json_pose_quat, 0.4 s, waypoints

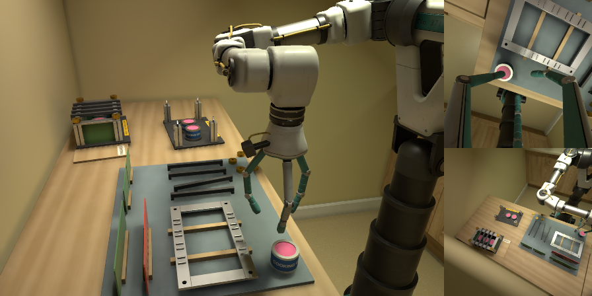R 420 68 104, 0 -1 -100, -23 -97 1, 67, tips 0 -40 199, 35 20 199, -35 20 199. Base. Camera 683 558 521, -26 -86 -44, -96 28 1
{"arm": {"position": [0.420, 0.068, 0.104], "rotation": [0.003, 0.993, -0.116, 0.000], "gripper": 0.067, "thumb": [0.000, -0.040, 0.199], "index": [0.035, 0.020, 0.199], "middle": [-0.035, 0.020, 0.199]}, "base": [0.000, 0.000, 0.000]}

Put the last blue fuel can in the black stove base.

{"arm": {"position": [0.416, 0.112, 0.079], "rotation": [-0.001, 0.993, -0.119, 0.002], "gripper": 0.068}, "base": [0.000, 0.001, 0.000]}
